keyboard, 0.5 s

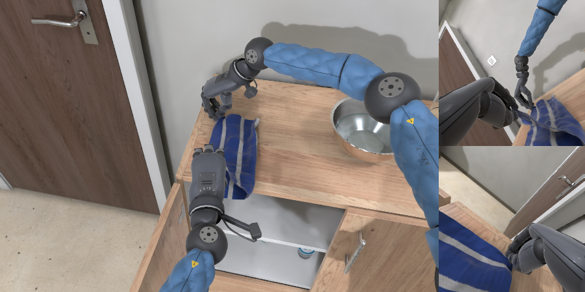R -16 685 705, 4 100 -1, -97 4 25, 0, tips 16 49 119, 24 54 124, 6 54 124, -13 50 121. L -23 630 502, -2 64 77, 2 77 -64, 0, tips 17 -41 123, 24 -56 124, 6 -53 124, -13 -50 121. Camera 1513, -2 75 66, 100 2 0

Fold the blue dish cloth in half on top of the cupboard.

R> d1 r14 s1 j1
